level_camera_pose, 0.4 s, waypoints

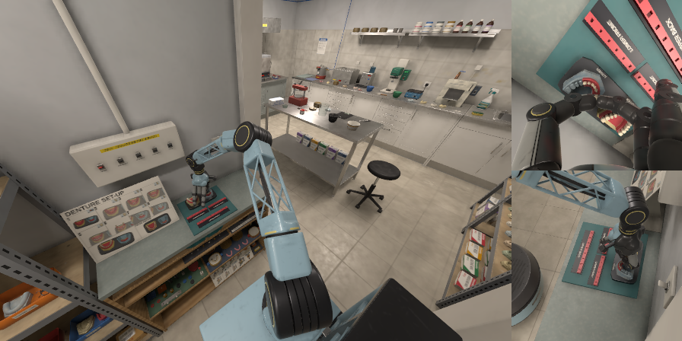R -341 844 793, 0 100 0, -16 0 -99, 0, tips 0 -12 157, 30 108 170, 0 9 159, -30 98 175. Camera 914, 0 64 77, 100 0 0
R415711448500600500484500401000t500500500i500500500m500500500r500500500

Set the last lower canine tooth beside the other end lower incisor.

R414713449500600500484500401000t500506496m500490494
